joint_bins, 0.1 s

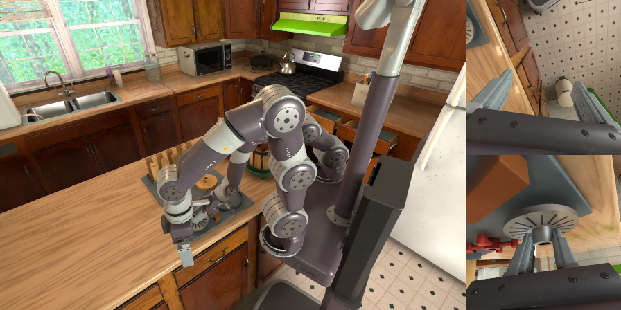R joints -43 47 23 94 0 -29 0, 458 181 971, 52 48 -71, -68 73 0, 31. L joints 50 -2 6 124 0 52 -1, 241 402 1204, 1 0 -100, -76 65 -1, 94. Torso joints 831. Base. Camera -120 641 1777, 51 -65 -57, -80 -60 -3

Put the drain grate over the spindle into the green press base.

132 122 127 132 126 132 130 56 128 128 128 128 128 128 128 255 128 128 128 128
